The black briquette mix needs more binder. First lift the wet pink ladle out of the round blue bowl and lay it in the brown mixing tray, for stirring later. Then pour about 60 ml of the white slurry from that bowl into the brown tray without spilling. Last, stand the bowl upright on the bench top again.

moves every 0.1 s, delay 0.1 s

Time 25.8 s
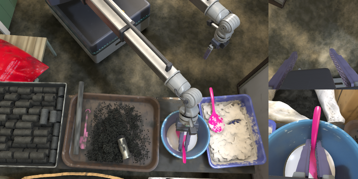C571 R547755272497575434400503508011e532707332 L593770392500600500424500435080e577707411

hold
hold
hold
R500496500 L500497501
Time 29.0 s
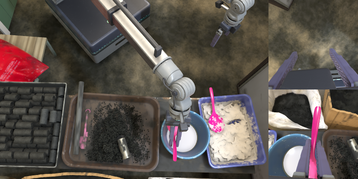C571 R529729275499583444400503508011e512677330 L593740392500600500424500435080e577677412

R456516525518498498500
R459515528518498498500
R464512528518498498500
R472508523514499499500
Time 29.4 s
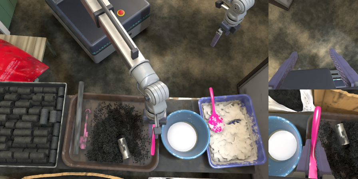C571 R511736285503594466400505505011e495677328 L593740392500600500424500435080e577677412

R480504516510499500500
R490501509505499500500
hold
hold
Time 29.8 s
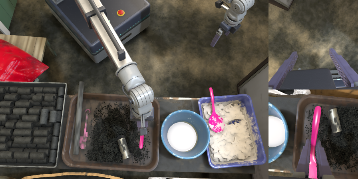C571 R505738291504597477400505504011e490677327 L593740392500600500424500435080e577677412

hold
R500499500
hold
hold
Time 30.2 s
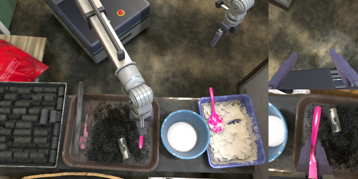C571 R504738290504597477400505505011e490677327 L593740392500600500424500435080e577677412

hold
L500500500
R500504500e500506499 L500504500e500506500
R500511500e500513499 L499511500e500513500
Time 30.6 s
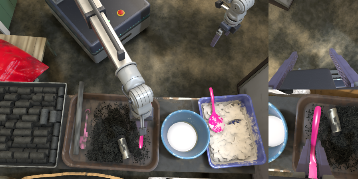C571 R505738290504597477400505505011e490677327 L593740392500600500424500435080e577677412

R500519501e500519498 L499519500e500519500
R499526501e500523498 L500526501e500523500
R500529501e501524496 L500529501e500524500
R500528500e501524497 L500529501e500524500
